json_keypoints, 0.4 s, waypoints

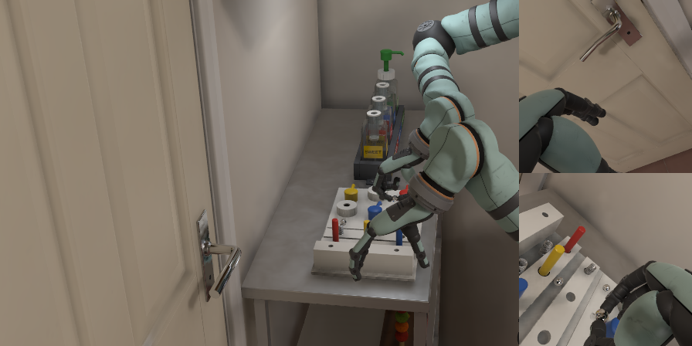R 419 -100 79, 2 8 -100, 94 -33 0, 3, tips 15 27 91, 16 49 92, 5 37 56. L 491 293 190, 0 0 -100, -100 -9 0, 81, tips 13 10 103, 18 -89 104, 3 -89 105. Base. Camera 649 1265 828, 2 -90 -44, -100 2 -7
{"right": {"points": [415.7, -109.5, 198.2, 407.5, -96.4, 78.6, 429.5, -104.1, 78.6], "thumb": [14.8, 26.7, 90.7], "index": [15.6, 48.5, 91.8], "middle": [5.3, 36.7, 56.4]}, "left": {"points": [491.2, 292.3, 310.2, 440.6, 288.4, 190.4, 540.8, 297.1, 190.0], "thumb": [12.8, 10.3, 103.3], "index": [17.8, -89.0, 104.3], "middle": [3.4, -89.5, 105.3]}, "base": [0.0, 0.0, 0.000]}

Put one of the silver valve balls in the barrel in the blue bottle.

{"right": {"points": [420.4, -200.1, 234.0, 412.9, -189.4, 114.3, 431.9, -195.6, 114.2], "thumb": [14.9, 30.7, 88.7], "index": [15.4, 44.6, 89.8], "middle": [5.3, 36.7, 56.6]}, "left": {"points": [490.8, 291.2, 310.5, 440.2, 287.7, 190.7, 540.5, 296.4, 190.4]}}
